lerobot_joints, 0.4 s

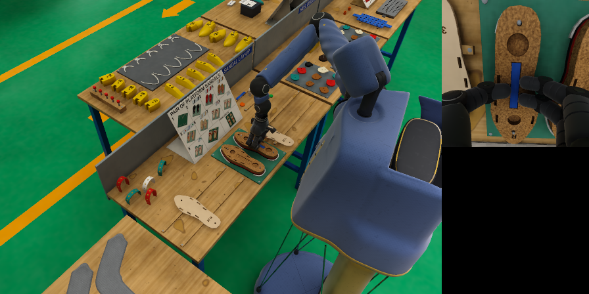R joints 87 61 -115 132 -70 -20 78, 487 -329 40, 2 0 -100, 18 98 0, 11, tips 0 -18 158, 15 16 160, -15 16 160. Torso joints 771. Base. Camera 52 930 1484, 30 -59 -74, -89 -46 0
{"j1.pos": 87.5, "j2.pos": 61.2, "j3.pos": -115.2, "j4.pos": 132.2, "j5.pos": -69.6, "j6.pos": -20.1, "j7.pos": 77.9, "grip.pos": 7, "thumb_x.pos": 0.0, "thumb_y.pos": -18.3, "thumb_z.pos": 158.2, "index_x.pos": 15.2, "index_y.pos": 15.5, "index_z.pos": 160.2, "middle_x.pos": -15.2, "middle_y.pos": 15.7, "middle_z.pos": 159.9, "t1.pos": 770.8, "forward.pos": 0.0, "left.pos": 0.0, "turn_left.pos": 0.0}

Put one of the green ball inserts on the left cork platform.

{"j1.pos": 88.2, "j2.pos": 61.6, "j3.pos": -114.8, "j4.pos": 132.8, "j5.pos": -70.4, "j6.pos": -19.4, "j7.pos": 78.2, "grip.pos": 8, "thumb_x.pos": 0.0, "thumb_y.pos": -18.7, "thumb_z.pos": 158.1, "index_x.pos": 15.2, "index_y.pos": 16.2, "index_z.pos": 160.3, "middle_x.pos": -15.2, "middle_y.pos": 16.3, "middle_z.pos": 159.9, "t1.pos": 770.8, "forward.pos": 0.0, "left.pos": 0.0, "turn_left.pos": 0.0}
